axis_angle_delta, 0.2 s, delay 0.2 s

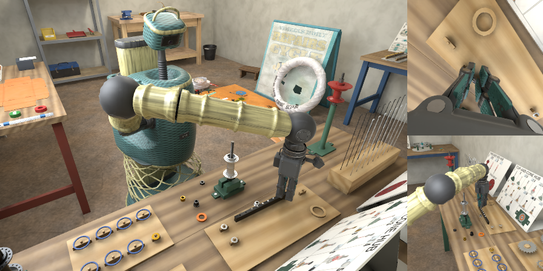R 820 -82 55, 2 1 -100, 32 -95 0, 13. Base. Camera 1081 -671 622, -63 57 -52, 67 74 0

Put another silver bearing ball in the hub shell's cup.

position: 0.1 0.1 -0.6; rotation: -0.12 -0.85 -0.51 0.1
